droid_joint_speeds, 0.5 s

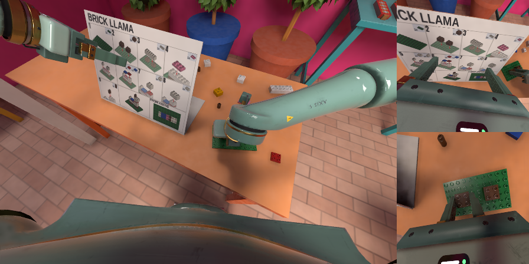R joints 107 25 -110 132 -155 99 81, 431 -72 38, 38 2 -93, 3 -100 -1, 31. L joints 59 66 -15 131 -131 98 -10, 519 274 251, 61 -35 -71, -50 -86 0, 110. Torso joints 180. Base. Camera 206 7 452, 47 4 -88, 9 -100 0

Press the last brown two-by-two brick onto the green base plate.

[-0.02, -0.01, -0.01, -0.04, 0.01, 0.00, -0.01, 0.81, 0.00, 0.00, 0.00, 0.00, 0.00, 0.00, 0.00, 0.00, 0.000, 0.000, 0.000, 0.000]
